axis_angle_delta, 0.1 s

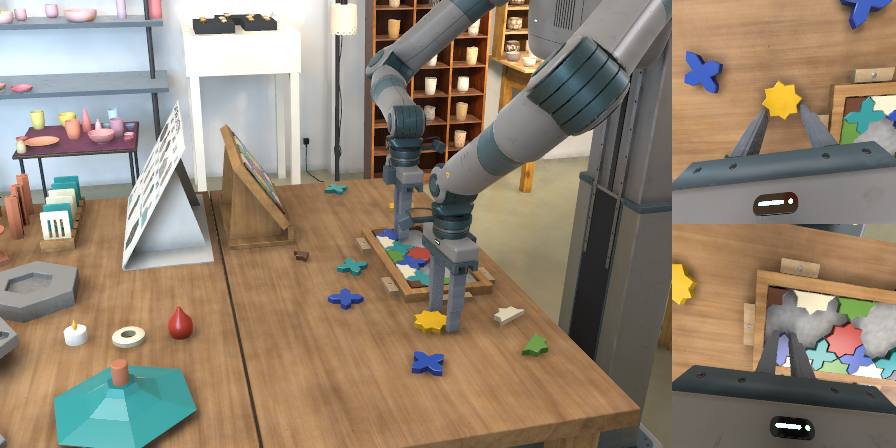R 392 -102 29, 0 -1 -100, 1 100 -1, 19. L 428 254 17, 0 0 -100, 8 -100 0, 61. Base. Camera 893 1299 683, -22 -89 -40, -97 24 1

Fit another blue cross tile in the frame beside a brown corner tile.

right position: 0.0 0.0 -0.1; rotation: -0.10 0.13 0.99 0.5; gripper: 3.4
left position: 0.0 0.1 0.0; rotation: -1.00 0.10 0.01 0.5; gripper: 2.1
base: 0.0 0.0 0.0
